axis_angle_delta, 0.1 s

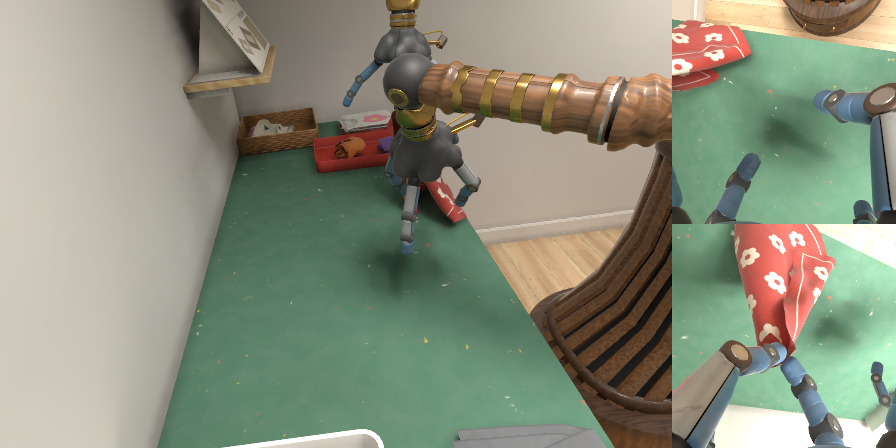R 669 -129 295, 6 13 -99, 41 90 14, 0, tips 0 -10 179, 141 0 160, -1 9 176, -140 0 160. L 662 142 202, -22 -35 -91, -82 57 -1, 89, tips 0 55 179, 139 0 161, 0 -54 179, -140 0 160. Base. Camera 867 926 644, 0 -85 -52, -99 7 -10

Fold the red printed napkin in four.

right position: -0.2 0.1 2.4; rotation: -0.15 0.98 0.16 0.2; gripper: 0.0; thumb: 0.0 0.5 -0.2; index: 0.0 0.0 0.0; middle: 0.0 -1.0 -0.6; ring: 0.1 0.0 0.0
left position: -0.2 0.3 0.2; rotation: -0.73 0.33 0.60 9.1; gripper: 9.0; thumb: 0.0 0.0 0.0; index: 0.1 0.0 -0.1; middle: 0.0 -0.1 0.0; ring: 0.1 0.0 0.0
base: 0.0 0.0 0.0
